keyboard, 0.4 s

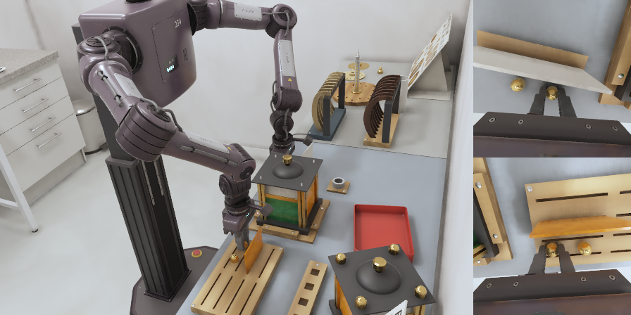R -74 845 905, 0 100 0, -42 0 -91, 21. L 75 867 1254, 0 100 0, -42 0 -91, 21. Base. Camera 882, -6 53 85, 99 11 0

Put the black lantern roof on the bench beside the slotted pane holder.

R> f1 s1 z15 L> z15
